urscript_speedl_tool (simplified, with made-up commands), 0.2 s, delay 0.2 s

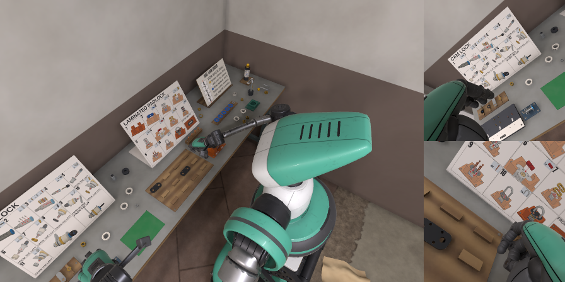R -74 1066 785, -2 100 -1, -83 -1 56, 26, tips 16 18 106, 16 75 108, 6 43 74, -10 40 66, -22 39 60. L -275 746 157, 0 100 0, 82 0 -57, 96, tips 15 12 123, 21 -106 124, 4 -106 125, -13 -107 122, -28 -104 102. Base. Camera 1127, 0 77 64, 100 0 0

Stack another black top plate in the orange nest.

right: speedl(in_tool([0.164, 0.031, 0.042, 0.02, -0.03, 0.04]), a=5)
right: rq_move(187)
right: set_thumb([0.000, 0.000, 0.000])
right: set_index([0.000, 0.000, 0.000])
right: set_middle([0.000, 0.000, 0.000])
right: set_ring([0.000, 0.000, 0.000])
right: set_little([0.000, 0.000, 0.000])
left: speedl(in_tool([0.000, 0.000, 0.000, 0.00, 0.00, 0.00]), a=5)
left: rq_move(0)
left: set_thumb([0.000, 0.000, 0.000])
left: set_index([0.000, 0.000, 0.000])
left: set_middle([0.000, 0.000, 0.000])
left: set_ring([0.000, 0.000, 0.000])
left: set_little([0.000, 0.000, 0.000])
set_base([0.000, 0.000, 0.00])
